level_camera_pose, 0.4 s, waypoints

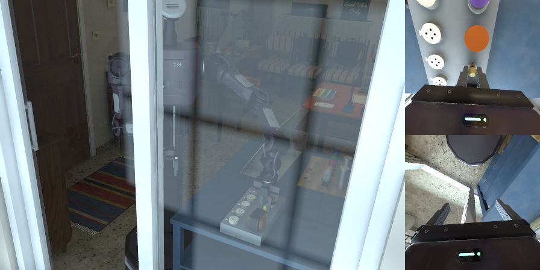R -149 834 1468, 0 100 0, 99 0 11, 110. L 285 883 1301, 0 100 0, 87 0 -48, 19. Base. Camera 961, 1 40 91, 100 -3 0
R463709617500600500599500511110 L571721575500600500587500452019 B500500500

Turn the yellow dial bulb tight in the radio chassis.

L571721575500600500517500401013
